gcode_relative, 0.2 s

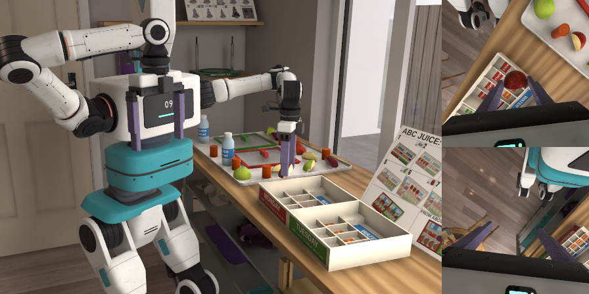R 316 -197 1098, 0 0 -100, 0 100 0, 128. L 396 282 911, 1 0 -100, -30 95 0, 67. Base. Camera 1111 -876 1394, -63 72 -29, 75 66 0

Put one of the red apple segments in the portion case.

T2 G91 G1 X-1.7 Y-15.1 Z-1.3 A0.1 B0.0 C-17.3 S63.9
